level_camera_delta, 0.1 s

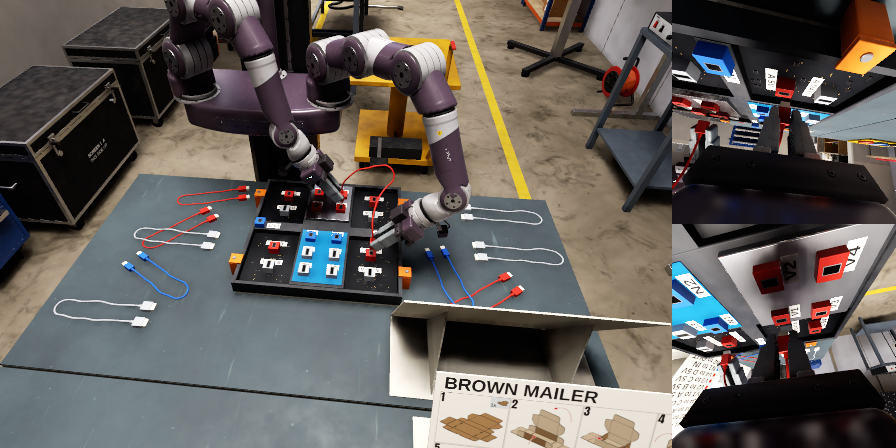R 5 723 876, 59 81 -6, 11 0 99, 17. L 103 741 716, -70 71 6, -10 -1 -99, 17. Base. Camera 837, 0 69 72, 100 0 0

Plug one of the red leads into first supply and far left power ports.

R500500500500500500492 L500500500500500500483 B500500500
